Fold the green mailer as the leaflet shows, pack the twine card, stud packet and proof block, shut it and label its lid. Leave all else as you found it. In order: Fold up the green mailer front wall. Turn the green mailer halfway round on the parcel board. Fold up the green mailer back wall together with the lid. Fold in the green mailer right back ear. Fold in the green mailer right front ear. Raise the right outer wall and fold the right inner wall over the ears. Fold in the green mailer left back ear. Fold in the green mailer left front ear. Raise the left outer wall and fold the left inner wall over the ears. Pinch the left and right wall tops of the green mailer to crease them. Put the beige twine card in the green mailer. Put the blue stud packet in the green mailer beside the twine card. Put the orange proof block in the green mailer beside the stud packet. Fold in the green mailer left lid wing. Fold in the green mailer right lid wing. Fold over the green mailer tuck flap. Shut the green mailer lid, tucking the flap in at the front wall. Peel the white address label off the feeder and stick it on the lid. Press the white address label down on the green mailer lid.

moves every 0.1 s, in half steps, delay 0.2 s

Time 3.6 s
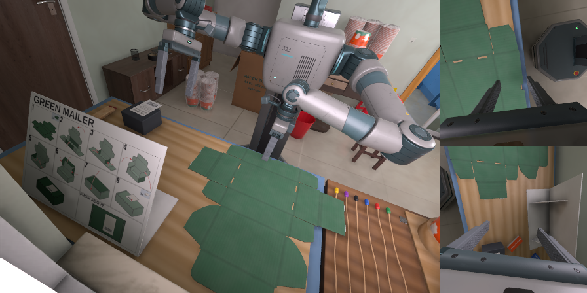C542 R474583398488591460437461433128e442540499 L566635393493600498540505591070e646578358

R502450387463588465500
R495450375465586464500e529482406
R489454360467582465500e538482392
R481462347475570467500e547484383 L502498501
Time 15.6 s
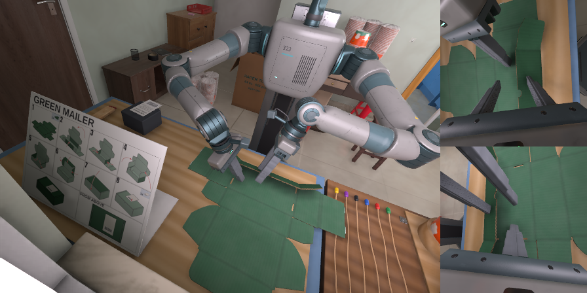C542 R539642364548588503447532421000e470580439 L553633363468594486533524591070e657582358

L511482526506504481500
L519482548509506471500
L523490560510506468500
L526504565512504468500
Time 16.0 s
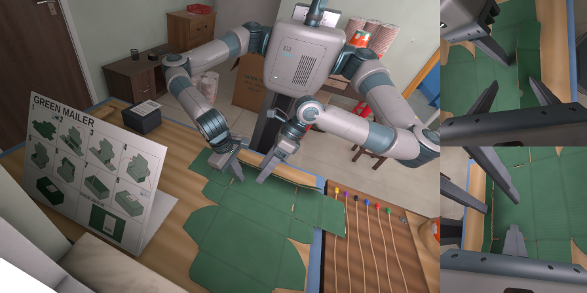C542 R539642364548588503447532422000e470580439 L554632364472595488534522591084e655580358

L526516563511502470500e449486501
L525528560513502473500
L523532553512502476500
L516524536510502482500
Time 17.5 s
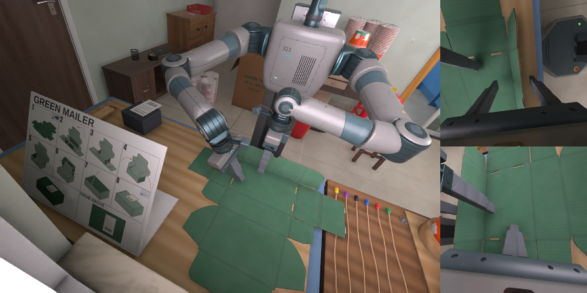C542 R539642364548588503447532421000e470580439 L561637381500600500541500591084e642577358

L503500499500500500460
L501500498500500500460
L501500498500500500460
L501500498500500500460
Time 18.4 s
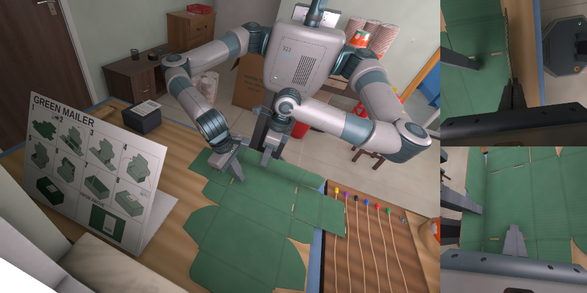C542 R539642364548587503447532421000e470580439 L561637381500600500541500591003e642577358

R443422514
R428408522500502500500
R425408527
R422408528
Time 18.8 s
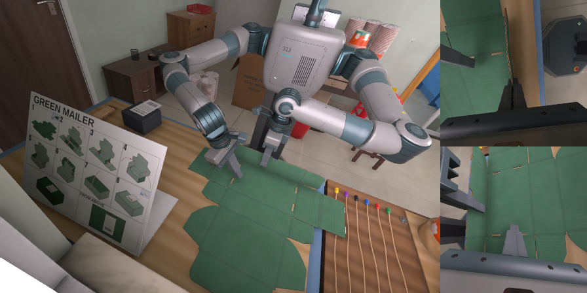C542 R535636365548588502446531422000e468576441 L561637380500600500541499591002e642577358

R425414527
R446436519
R471464512
hold
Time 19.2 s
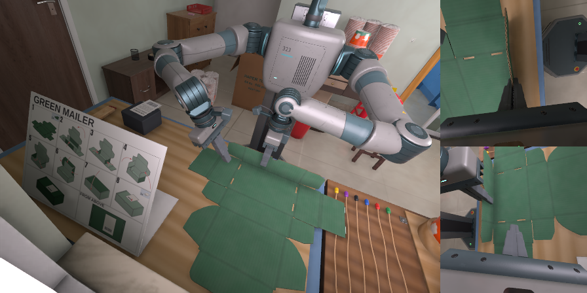C542 R522621369548588502446532422000e461569448 L561637380500600500541500591002e642577358

hold
R502498501
hold
R488492517495498496540 L491498508500498500500
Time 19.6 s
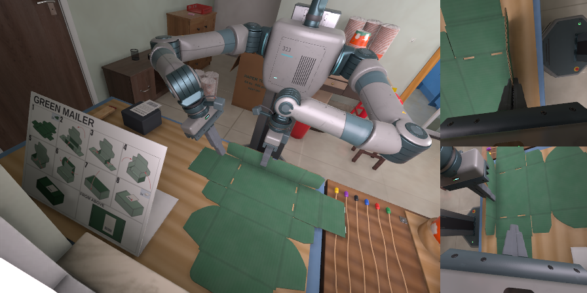C542 R518617370548588502446532422000e460567449 L561637380500600500541500591002e642577358

R460478548486494491540e457502562 L471498520500494500500
R432464575478490485540e432502609 L450496533500490500500
R414454593472488481540e427508632 L436496543500486500500
R412452600471486480540e434510638 L433496546500484500500
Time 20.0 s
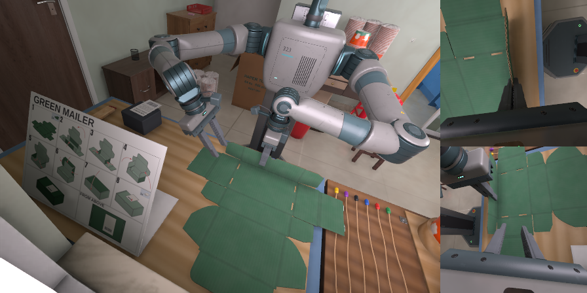C542 R515615374550587500448530420052e457567453 L558637382500600500539500592002e640577358

R412452600471486480540 L433498548499480502500
R416452601471486480536 L430500558499474502500
R416452601471486480500 L422500570500462500500
R426454609471486480500 L419498577500452500500
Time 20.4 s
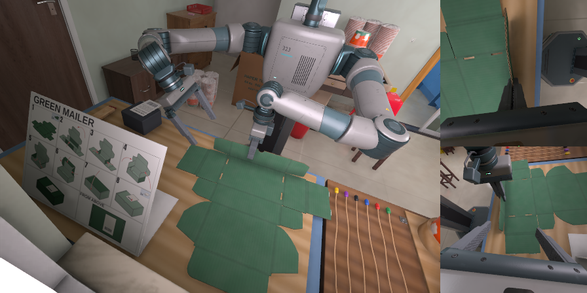C542 R500608390560580490457521412128e446568476 L547636389500600500529500596002e628577361

R438458617469486480500 L424498577500444500500
R461468611470488482500 L432498569500440500500
R483478593477490486500 L440498559499438502500
R501488571482492490500 L448498546499438502500
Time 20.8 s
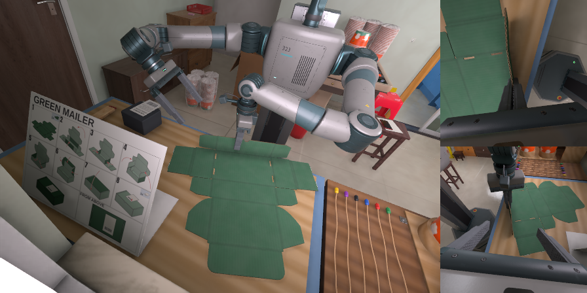C542 R488601407569570481465509407128e440569501 L534636401501600500502500600002e613579366

R507492557486494491500 L453498536499438502500
R510494554488496492500 L457498522500438500500e455484524
R510496554487496494500 L460498513500438500500e463476518
R514496555487496494500 L465498499500438500500
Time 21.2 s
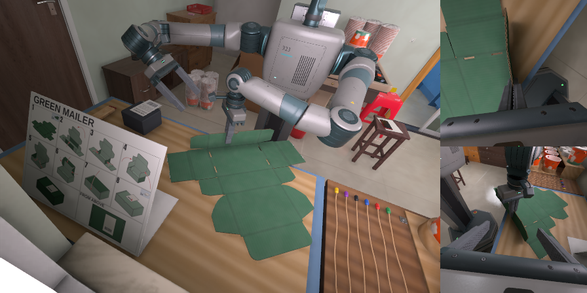C542 R487599419574563477470500405128e440569518 L525636408500600500467500594002e602580372

R517498552487496494500 L469498490500438500500
R520498550487496494500 L474498477500438500500
R522498551487496494500 L477498466499438502500
R522500551487496494500 L478498455499438502500
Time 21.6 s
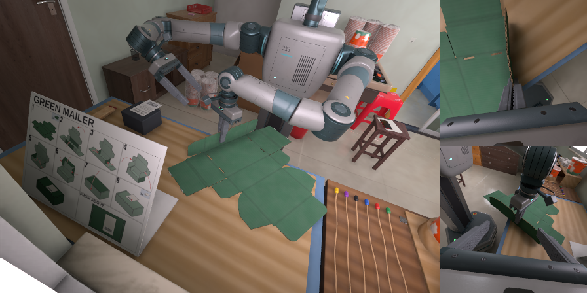C542 R489599428576559474471494404128e441568529 L519636409501600500436501577002e597577375

R522500551487498494500 L481498446499438502500
R522500551487498494500 L482498436500438500500
R522500551487496494500 L487498429500438500500
R524500551487496494500 L491498422500438500500
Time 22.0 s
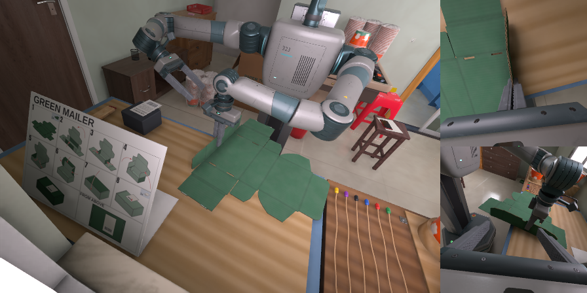C542 R492599436579554471473488405128e443565539 L515636401500600500413500550002e596577376

R524500551487496494500 L497498417499438502500
R526502550487496494500 L504498415499438502500
R529506547487496494500 L512498414499438502500
R533508542485498493500 L521498412500438500500
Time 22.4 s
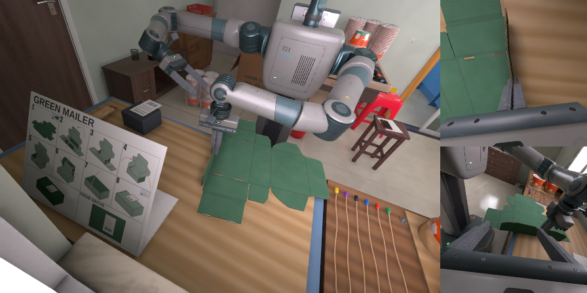C542 R496599444581549468474482405128e446560549 L513637388501600500401500517002e597576375

R534510538485498493500 L531498413500438500500
R537512537485498493500 L539498416500438500500
R538514533485496493500 L549498419500440500500
R540518525485496493500 L556498423500440500500
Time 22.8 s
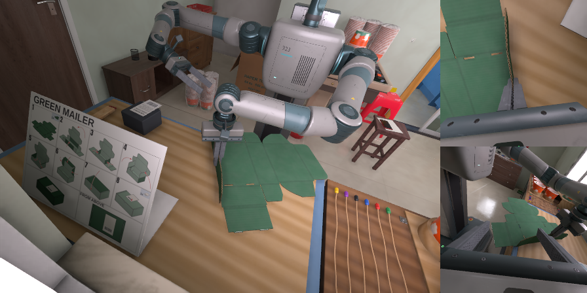C542 R501601451583544466474475407128e449556557 L516637374500600501402500481002e600576372

R541522515485496493500 L563498427500440500500
R544524507485498493500 L565498432500440500500
R545526504485498495500 L567498439500444500500
R546528502485498495500 L567498448500448500500
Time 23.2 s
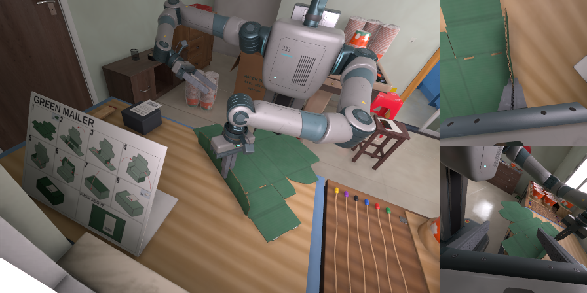C542 R507604454585537464475468409128e451554560 L525637361500600501414500449002e608577368

R545528497485498495500 L567498454500452500500
R545528495485498495500 L567498460500454500500
R546528493487500496500 L565500466500456500500
R545530491487500496500 L564500470500458500500
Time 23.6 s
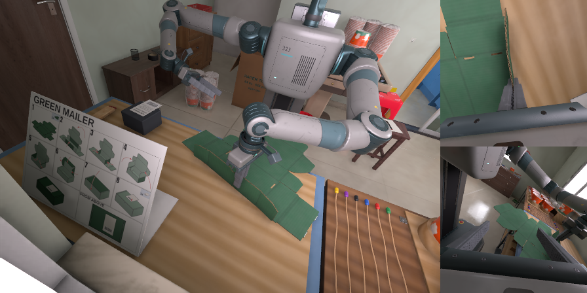C542 R514609454587531462475461411128e450555559 L535636352500600500433500426002e618578364

R545530491487500496500 L561500473500460500500
R537524490489498496500 L548500480500468500500
L531500489
R511506497
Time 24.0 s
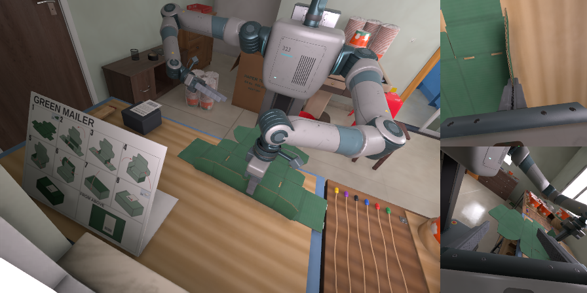C542 R521614452588526460474455415128e448559556 L545637347500600500453500412002e628579361

hold
hold
hold
hold
hold
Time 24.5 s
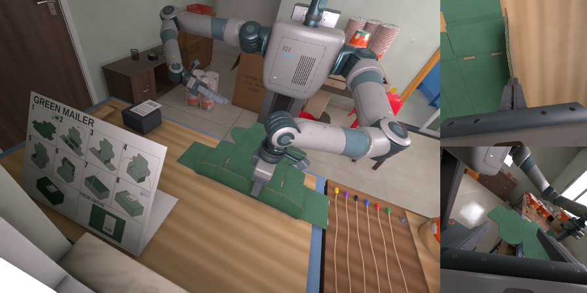C542 R523616452588525460474453415128e447561554 L548637346500600501458501409002e631579360

hold
R503498499
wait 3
R515536507 L502500501499500502540
R526572510 L502500501499500502540
R535602515 L502500501500498500540
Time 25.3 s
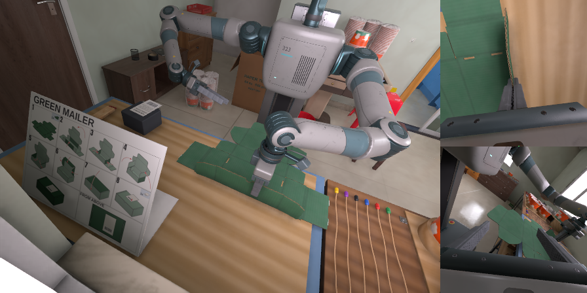C542 R523616451588525460474453415128e447561553 L548637346500600501458501409002e631579360

R539612516 L504498501501500503540
R540616519 L513498512507500513540
R538612518 L523500522514500523540
R529580513e495544469 L532502531520500531518
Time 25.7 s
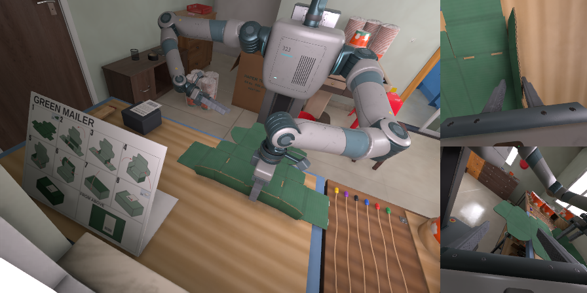C542 R528632453588524460474453416128e446567549 L548637346499600501458501409057e631580360

Re496522478 L534502532521500534500
L526500525515500526500
hold
R501500503500502500500 L505498506505500506500
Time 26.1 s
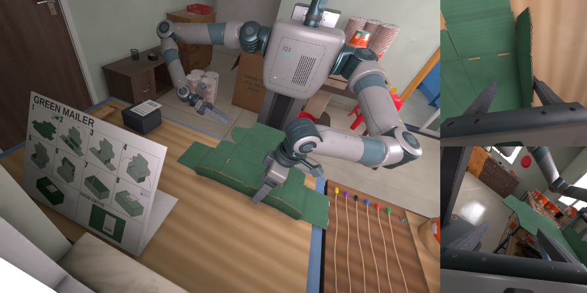C542 R532644455588524459474453416128e445575544 L552638350483598510458502409090e644585359

L501498503
hold
hold
L504498501
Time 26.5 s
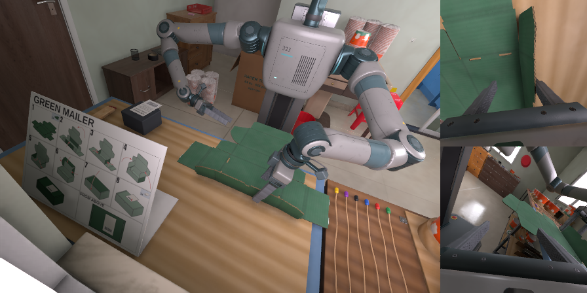C542 R532644455588524459473453416128e445575544 L553638351479597513458503410090e649588360

hold
hold
L503496503
hold
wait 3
